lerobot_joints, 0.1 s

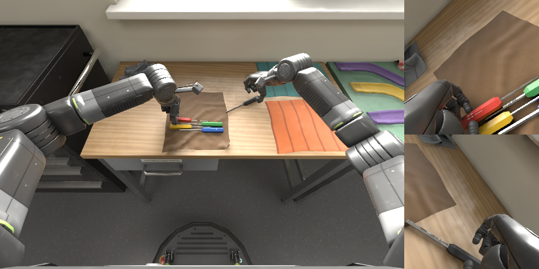R joints 60 33 -51 71 59 -60 -2, 636 -203 818, 0 0 -100, 88 48 0, 16, tips 17 25 107, 17 69 107, 6 44 74, -10 41 66, -22 39 59. L joints 73 28 -81 87 55 -78 59, 529 100 796, -31 1 -95, -95 0 31, 5, tips 18 -32 106, 18 -60 108, 7 -45 63, -11 -43 56, -22 -42 51. Torso joints 259. Base. Head 0 52. Camera 102 -1 1336, 56 0 -83, 0 -100 0
{"right_j1.pos": 59.9, "right_j2.pos": 32.6, "right_j3.pos": -50.7, "right_j4.pos": 71.2, "right_j5.pos": 58.6, "right_j6.pos": -60.1, "right_j7.pos": -2.5, "right_grip.pos": 17, "right_thumb_x.pos": 17.4, "right_thumb_y.pos": 25.1, "right_thumb_z.pos": 106.5, "right_index_x.pos": 17.3, "right_index_y.pos": 68.9, "right_index_z.pos": 107.5, "right_middle_x.pos": 5.9, "right_middle_y.pos": 43.6, "right_middle_z.pos": 74.3, "right_ring_x.pos": -9.7, "right_ring_y.pos": 40.5, "right_ring_z.pos": 65.9, "right_little_x.pos": -21.6, "right_little_y.pos": 38.8, "right_little_z.pos": 59.2, "left_j1.pos": 72.7, "left_j2.pos": 27.8, "left_j3.pos": -80.5, "left_j4.pos": 86.6, "left_j5.pos": 54.6, "left_j6.pos": -78.4, "left_j7.pos": 59.4, "left_grip.pos": 5, "left_thumb_x.pos": 18.0, "left_thumb_y.pos": -32.4, "left_thumb_z.pos": 106.1, "left_index_x.pos": 18.1, "left_index_y.pos": -60.2, "left_index_z.pos": 107.7, "left_middle_x.pos": 6.6, "left_middle_y.pos": -45.1, "left_middle_z.pos": 62.5, "left_ring_x.pos": -10.5, "left_ring_y.pos": -42.5, "left_ring_z.pos": 55.9, "left_little_x.pos": -22.1, "left_little_y.pos": -41.6, "left_little_z.pos": 51.0, "t1.pos": 259.2, "forward.pos": 0.0, "left.pos": 0.0, "turn_left.pos": 0.0, "pan.pos": 0.0, "tilt.pos": 51.9}

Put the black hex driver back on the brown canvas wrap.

{"right_j1.pos": 58.5, "right_j2.pos": 32.1, "right_j3.pos": -50.9, "right_j4.pos": 70.3, "right_j5.pos": 57.9, "right_j6.pos": -58.3, "right_j7.pos": -2.8, "right_grip.pos": 17, "right_thumb_x.pos": 17.3, "right_thumb_y.pos": 25.0, "right_thumb_z.pos": 106.5, "right_index_x.pos": 17.2, "right_index_y.pos": 68.5, "right_index_z.pos": 107.3, "right_middle_x.pos": 5.9, "right_middle_y.pos": 43.6, "right_middle_z.pos": 74.5, "right_ring_x.pos": -9.7, "right_ring_y.pos": 40.6, "right_ring_z.pos": 65.5, "right_little_x.pos": -21.4, "right_little_y.pos": 38.8, "right_little_z.pos": 59.2, "left_j1.pos": 72.0, "left_j2.pos": 27.7, "left_j3.pos": -80.7, "left_j4.pos": 86.3, "left_j5.pos": 54.1, "left_j6.pos": -77.8, "left_j7.pos": 59.4, "left_grip.pos": 0, "left_thumb_x.pos": 17.4, "left_thumb_y.pos": -36.4, "left_thumb_z.pos": 103.2, "left_index_x.pos": 19.1, "left_index_y.pos": -52.6, "left_index_z.pos": 103.9, "left_middle_x.pos": 6.7, "left_middle_y.pos": -44.4, "left_middle_z.pos": 63.4, "left_ring_x.pos": -10.7, "left_ring_y.pos": -42.7, "left_ring_z.pos": 55.6, "left_little_x.pos": -21.7, "left_little_y.pos": -41.7, "left_little_z.pos": 51.1, "t1.pos": 259.2, "forward.pos": 0.0, "left.pos": 0.0, "turn_left.pos": 0.0, "pan.pos": -0.1, "tilt.pos": 51.9}
